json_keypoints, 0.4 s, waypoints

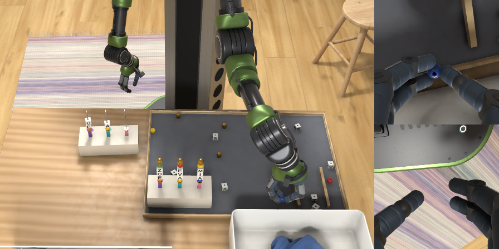R 73 -198 506, 0 -1 -100, 100 0 0, 27, tips 0 -23 145, 12 22 147, -12 22 147. L 420 724 884, 0 0 -100, -31 95 0, 5, tips 0 12 145, 12 -10 146, -12 -10 146. Base. Camera 1283 1043 2102, -54 -42 -73, -63 78 2
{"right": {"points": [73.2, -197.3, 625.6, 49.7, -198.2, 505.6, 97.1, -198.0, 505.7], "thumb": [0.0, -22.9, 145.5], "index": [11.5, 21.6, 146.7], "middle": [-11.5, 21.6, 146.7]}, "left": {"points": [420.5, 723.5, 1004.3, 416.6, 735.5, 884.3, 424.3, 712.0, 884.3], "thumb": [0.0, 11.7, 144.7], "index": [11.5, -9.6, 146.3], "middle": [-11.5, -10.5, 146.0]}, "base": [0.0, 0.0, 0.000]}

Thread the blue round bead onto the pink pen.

{"right": {"points": [73.1, -197.6, 625.5, 49.7, -198.4, 505.5, 96.9, -198.2, 505.6], "thumb": [0.0, -23.1, 145.6], "index": [11.5, 21.2, 147.1], "middle": [-11.5, 21.2, 147.1]}, "left": {"points": [440.0, 634.0, 1050.1, 439.1, 644.3, 930.2, 440.8, 624.4, 930.1], "thumb": [0.0, 8.1, 143.4], "index": [11.5, -6.0, 145.0], "middle": [-11.5, -7.6, 144.8]}, "base": [-0.1, -0.2, 0.000]}
